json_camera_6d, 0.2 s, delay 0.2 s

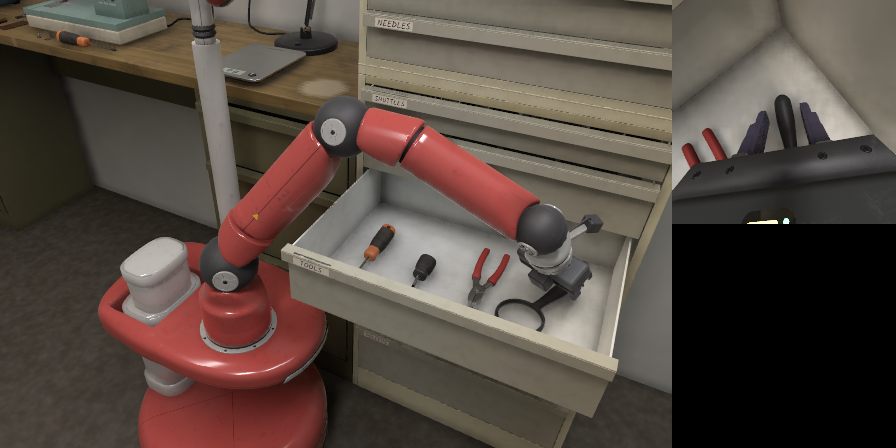R 415 112 971, 47 46 75, 59 48 -65, 44. Camera 1301, -1 -81 -59
{"arm": {"position": [0.415, 0.112, 0.971], "rotation": [0.662, -0.748, 0.051, 0.588, 0.476, -0.655], "gripper": 0.044}}

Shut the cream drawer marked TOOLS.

{"arm": {"position": [0.372, 0.080, 0.911], "rotation": [0.687, -0.717, -0.114, 0.506, 0.585, -0.633], "gripper": 0.044}}
